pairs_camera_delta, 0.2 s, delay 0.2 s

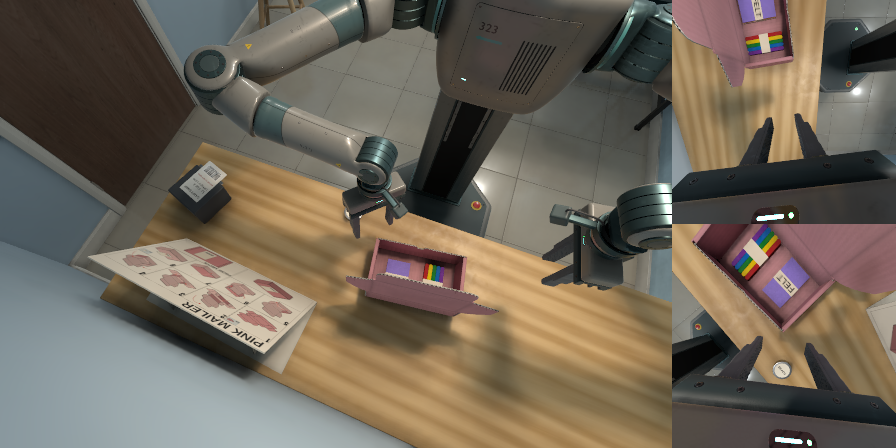R 92 4 865, 8 47 88, -92 37 -12, 78. L 426 89 686, 5 38 92, 25 -90 36, 40. Base. Camera 1753, -5 -39 -92

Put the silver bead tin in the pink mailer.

R: position x=-49 y=-63 z=+59 rotation rx=-1.5 ry=-14.8 rz=-33.5 | L: position x=+0 y=+0 z=+0 rotation rx=-0.1 ry=+0.1 rz=+0.0 | base forward=+0 left=+0 turn_left=+0.0
